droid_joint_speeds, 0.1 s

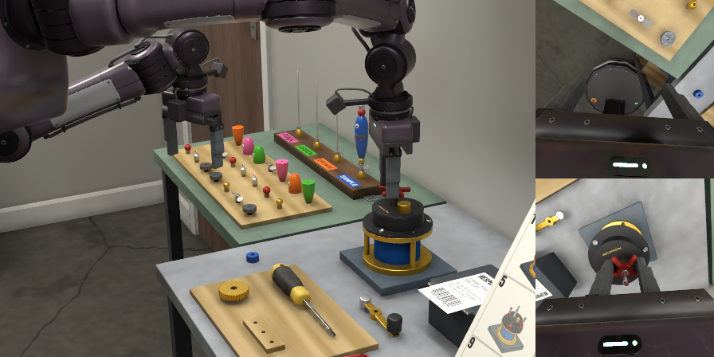R joints 103 63 -119 82 -74 8 151, 496 -443 147, 0 0 -100, 68 73 0, 33. L joints 19 -8 -40 96 15 -115 26, 442 -40 132, 0 0 -100, 0 -100 0, 110. Torso joints 783. Base. Camera -629 -1207 693, 69 63 -36, 67 -75 -4

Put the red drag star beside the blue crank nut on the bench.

[0.18, -0.03, -0.27, 0.03, 0.11, 0.09, -0.71, 0.79, 0.00, 0.00, 0.00, -0.01, 0.00, 0.00, 0.00, 0.00, 0.001, 0.000, 0.000, 0.00]
